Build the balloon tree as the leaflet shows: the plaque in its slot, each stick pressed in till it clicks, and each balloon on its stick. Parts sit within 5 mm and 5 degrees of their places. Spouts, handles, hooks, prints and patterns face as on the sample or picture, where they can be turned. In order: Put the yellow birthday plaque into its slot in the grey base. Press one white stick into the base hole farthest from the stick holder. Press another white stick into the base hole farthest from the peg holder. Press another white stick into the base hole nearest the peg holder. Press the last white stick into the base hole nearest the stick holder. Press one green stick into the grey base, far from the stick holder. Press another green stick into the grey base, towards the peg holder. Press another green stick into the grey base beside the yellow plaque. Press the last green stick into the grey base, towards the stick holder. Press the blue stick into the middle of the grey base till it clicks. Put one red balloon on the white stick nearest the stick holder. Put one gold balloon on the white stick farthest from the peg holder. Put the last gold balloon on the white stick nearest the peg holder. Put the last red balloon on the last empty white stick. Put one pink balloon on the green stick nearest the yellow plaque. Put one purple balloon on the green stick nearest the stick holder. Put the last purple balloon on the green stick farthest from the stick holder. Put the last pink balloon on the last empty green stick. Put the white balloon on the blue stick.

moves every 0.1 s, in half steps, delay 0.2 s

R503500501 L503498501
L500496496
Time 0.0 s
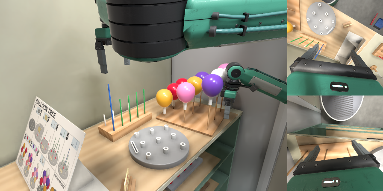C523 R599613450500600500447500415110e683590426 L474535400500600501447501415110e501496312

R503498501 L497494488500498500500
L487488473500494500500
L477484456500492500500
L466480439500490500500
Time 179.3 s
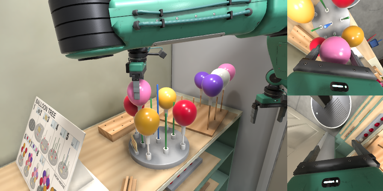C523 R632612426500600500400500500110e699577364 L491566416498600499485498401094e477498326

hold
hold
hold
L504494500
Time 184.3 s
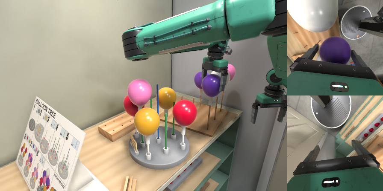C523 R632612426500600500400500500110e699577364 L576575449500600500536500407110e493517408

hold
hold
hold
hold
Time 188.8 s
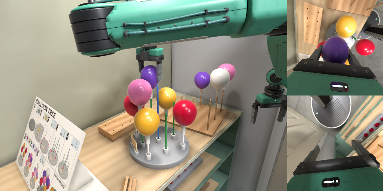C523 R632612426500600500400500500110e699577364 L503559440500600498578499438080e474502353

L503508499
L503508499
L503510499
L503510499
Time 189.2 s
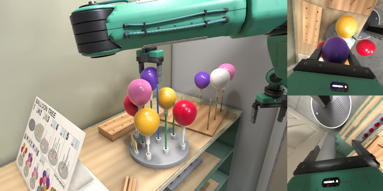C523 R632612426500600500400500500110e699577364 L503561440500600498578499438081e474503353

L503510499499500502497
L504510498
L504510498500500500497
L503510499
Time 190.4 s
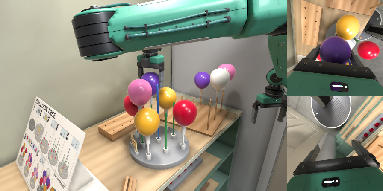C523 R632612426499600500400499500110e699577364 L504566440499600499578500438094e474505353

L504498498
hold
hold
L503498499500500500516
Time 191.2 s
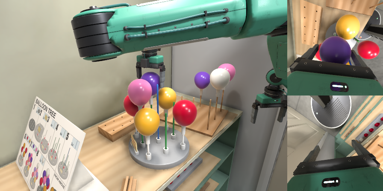C523 R632612426500600500400500500110e699577364 L503566440500600498578499438110e474505353

L503484499
L507470504
L514458508500502500500
L524452518500504500500
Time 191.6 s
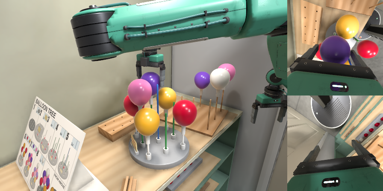C523 R632612426500600500400500500110e699577364 L504563440500600498578499438110e474504353

L537450533500508500500
L552462546500510500500
L567480557500512500500
L575498566500512500500e513500590
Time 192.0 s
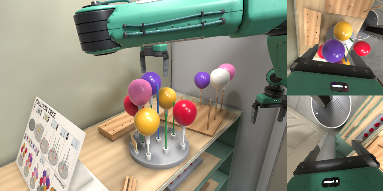C523 R632612426500600500400500500110e699577364 L511553447500600498575499434110e474502363

L579512571502514501500e521504597
L582518570502514501500e528514599
L582520570500514500500
L582522570500514500500
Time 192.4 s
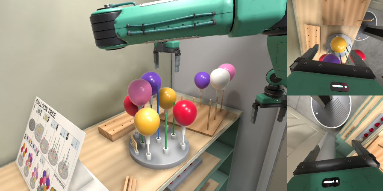C523 R632612426500600500400500500110e699577364 L527555462499600498568499426110e479503384

L582522570503514499500
L582522570503514499500
L582520570502514501500
L583520573502516501500
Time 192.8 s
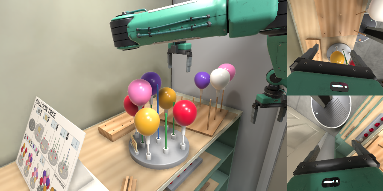C523 R632612426500600500400500500110e699577364 L545560478500600499559499420110e489507405

L581522572501516498500
L582522570501514498500
L580522569503514499500
L579524568503514499500
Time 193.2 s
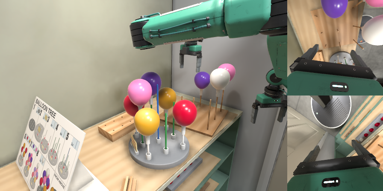C523 R632612426500600500400500500110e699577364 L563565494500600499550499413110e504510423

L575526566502514501500
L567526559502512501500
L556522548503510499500
L538518534503508499500
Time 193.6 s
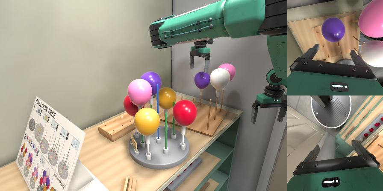C523 R632612426500600500400500500110e699577364 L581572510500600499540499408110e521512437

L521512519
L509506508
L503502502
L503500499500502500500
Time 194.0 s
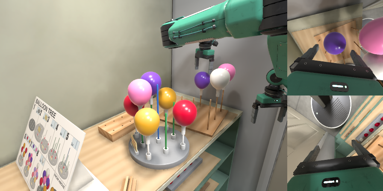C523 R632612426499600500400499500110e699577364 L585575514500600500537500407110e529514441

hold
hold
hold
hold
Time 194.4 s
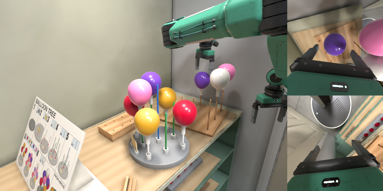C523 R632612426499600500400499500110e699577364 L586575515500600500536500407110e529514441

hold
L497498498
L495498497
L498498496
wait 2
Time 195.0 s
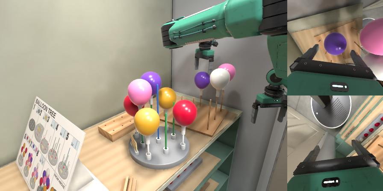C523 R632612426499600500400499500110e699577364 L585575515500600500536500407110e529514441

L501508498
L499518497
L499532497
L499544497
L500548496
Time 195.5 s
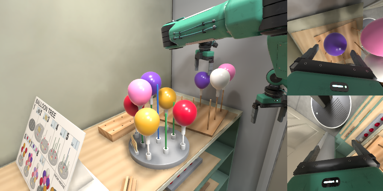C523 R632612426499600500400499500110e699577364 L585578515500600500536500407110e529516440

L500544496
L499532497
L501518498
L502508497
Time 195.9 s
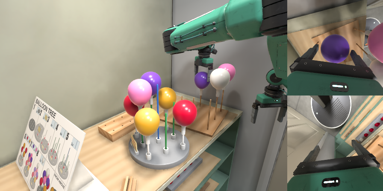C523 R632612426499600500400499500110e699577364 L585589514500600500537500407110e531521440

hold
hold
L499496497500500500475
hold
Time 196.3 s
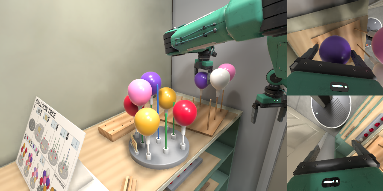C523 R632612426499600500400499500110e699577364 L585590514500600500536500407110e531521440

L501498498
hold
hold
hold
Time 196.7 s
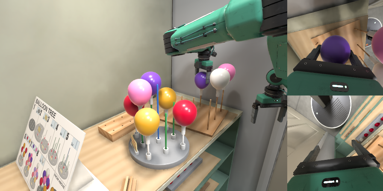C523 R632612426500600500400500500110e699577364 L585590514500600500536500407087e531521440

hold
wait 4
L501492498500500500497
L501482498500500500508
L499468497
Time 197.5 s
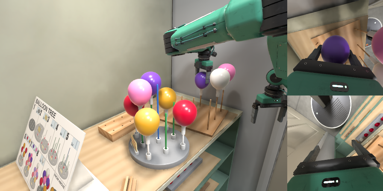C523 R632612426499600500400499500110e699577364 L585590514500600500536500407085e531521440

L499458495500500500497
L495446488
L488438477500502500500
L478438462500506500500
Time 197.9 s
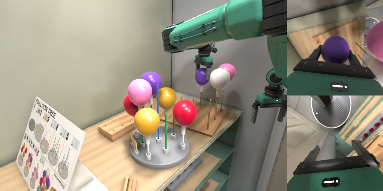C523 R632612426499600500400499500110e699577364 L584579513500600500536500407083e528517440

L469442450500508500500
L460452433500510500500
L452458422498510499500
L449464416498510499497
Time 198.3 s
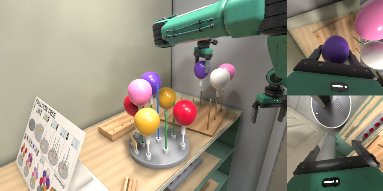C523 R632612426499600500400499500110e699577364 L576568501499600500530500405082e516511433

L448468410500512500496
L446474409500512500500
L446478409498512499500
L448478410497512501500
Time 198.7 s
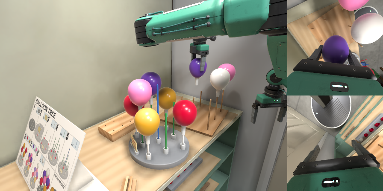C523 R632612426499600500400499500110e699577364 L564561482500600501522501402079e499507419

L448478410497512501500
L446478409498512499500
L447478407498512499500
L447478407498512499500
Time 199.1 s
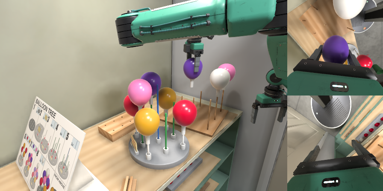C523 R632612426500600500400500500110e699577364 L552557462500600500512500401079e486505401

L446478409499512502500
L448476410499510502500
L449476411498510499500
L448478410498512499500
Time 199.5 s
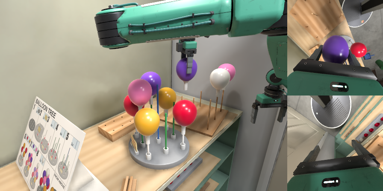C523 R632612426500600500400500500110e699577364 L541552444499600501505501400079e477502378

L448480410498512499500
L449486411499512502500
L449496411499512502500
L453508418498512499500
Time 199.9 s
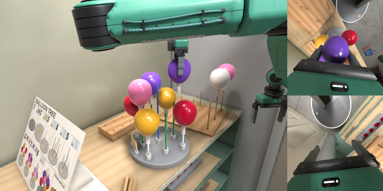C523 R632612426500600500400500500110e699577364 L529549425500600500496500400079e474499351

L458518425498510499500
L466526439499508502500
L474528453499508502500
L483522469
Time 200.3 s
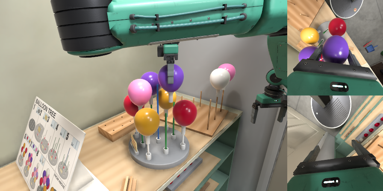C523 R632612426500600500400500500110e699577364 L519553408500600500488500401079e477497326

L492512482500502500500
L498506492
L502502497
hold
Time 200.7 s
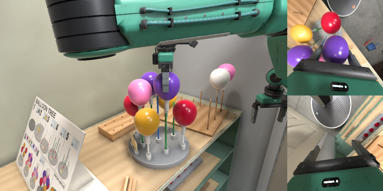C523 R632612426500600500400500500110e698577364 L516556404500600500485500401079e480497319

L503498499
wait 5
L506498501
hold
hold
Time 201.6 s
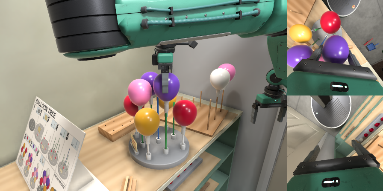C523 R632612426500600500400500500110e699577364 L516557404500600500485500401079e480497319

hold
L503500499
L501504498499500502500
L501506498
L500508500499500502500
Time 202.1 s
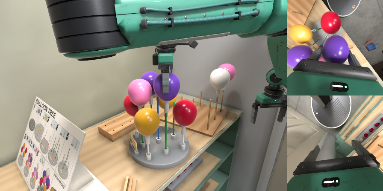C523 R632612426500600500400500500110e699577364 L516557404500600500485500401079e479497319

L500508500
L503506499499500502500
L504506498
L503508499
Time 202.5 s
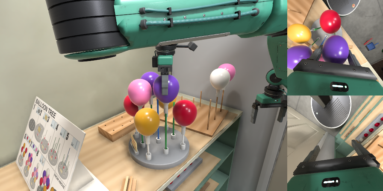C523 R632612426500600500400500500110e698577364 L515559404499600499485499401079e479498320

L503508499
L504510500
L504510500
L503510499
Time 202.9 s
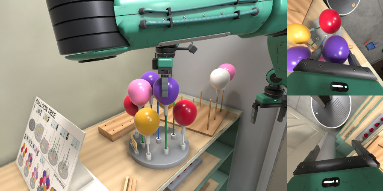C523 R632612426500600500400500500110e699577364 L516561404498600499485499401079e479498320

L503510499
L503510499
L503510499
L503510499
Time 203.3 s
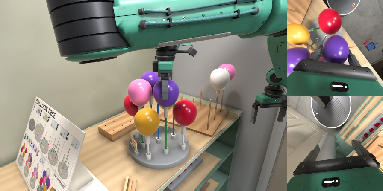C523 R632612426500600500400500500110e698577364 L516564404498600499485499401079e479499321

L503508499
L503508499
L503510499
L503498499
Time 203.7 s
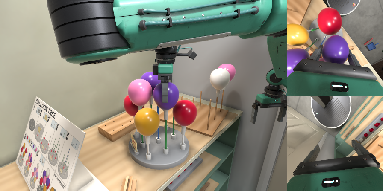C523 R632612426500600500400500500110e698577364 L516566404498600499485499401079e479499321

hold
hold
hold
L505498499502500501497
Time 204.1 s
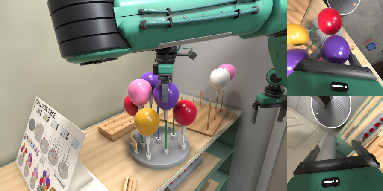C523 R632612426500600500400500500110e698577364 L515566404499600499485499401085e479499321

hold
L503498499500500500522
hold
hold
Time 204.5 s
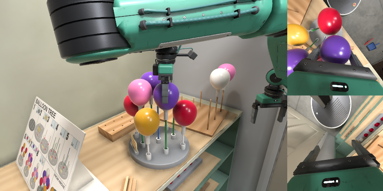C523 R632612426500600500400500500110e699577364 L516566404498600499485499401110e479499320

L503492499
L505482499
L508468502
L513454510
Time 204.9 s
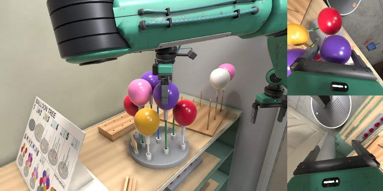C523 R632612426500600500400500500110e698577364 L516565404499600499485499401110e479499320

L523442520
L534434529500498500500
L545440542500496500500
L559454554500496500500
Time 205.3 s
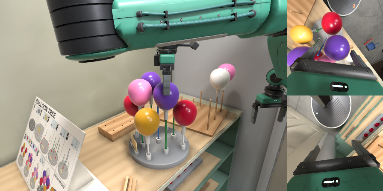C523 R632612426500600500400500500110e698577364 L520552408499600499486499401110e477498327

L568472562500496500500e483504619
L574486568500496500500e492504631
L579496571500496500500e500506636
L580504574
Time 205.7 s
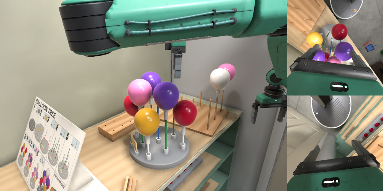C523 R632612426500600500400500500110e698577364 L531546419498600499489499401110e474499353

L583508573500496500500
L581508572501496498500
L580508574503496499500
L580506574
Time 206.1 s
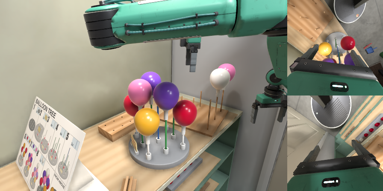C523 R632612426500600500400500500110e699577364 L551547438499600499492499400110e478502383

L581506572500496500500
L580506574501496498500
L582508575503496499500
L580508574e567498589
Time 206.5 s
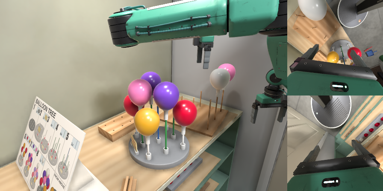C523 R632612426500600500400500500110e699577364 L566549452499600498495498400110e490505407

L581506572503496499500
L578506573
L578508573501496498500
L578510573
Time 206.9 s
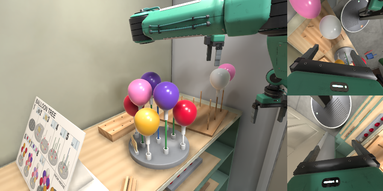C523 R632612426500600500400500500110e699577364 L584551469499600499498499400110e505505426

L575514571502496501500
L571518566502496501500
L560522555
L548524546503498499500
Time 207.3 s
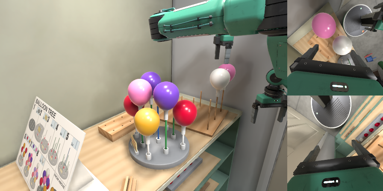C523 R632612426500600500400500500110e699577364 L601554485499600499501499400110e523506439

L532520532
L518512517501498498500
L508506507
L503502502
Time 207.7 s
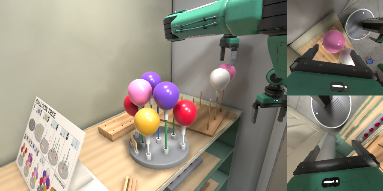C523 R632612426499600500400499500110e699577364 L611558494499600499502499400110e533507444

hold
hold
hold
L499500497
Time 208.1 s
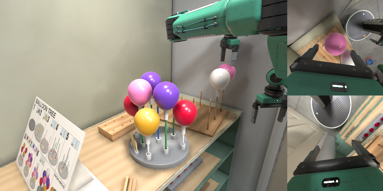C523 R632612426499600500400499500110e699577364 L611559495500600499503500400110e534508444

hold
L498500496
L497500494
hold
hold
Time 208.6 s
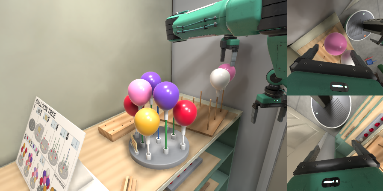C523 R632612426499600500400499500110e699577364 L611560495500600500503500400110e533508444

hold
L501506498
L502518497
L500532496
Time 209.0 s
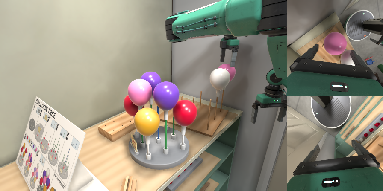C523 R632612426499600500400499500110e699577364 L611561495500600500503500400110e533508444

L500544496
L500548496
L500544496
L500532496
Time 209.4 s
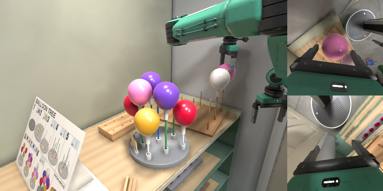C523 R632612426499600500400499500110e699577364 L611569494500600499503499400110e533513443

L499518497
L501508498
hold
hold
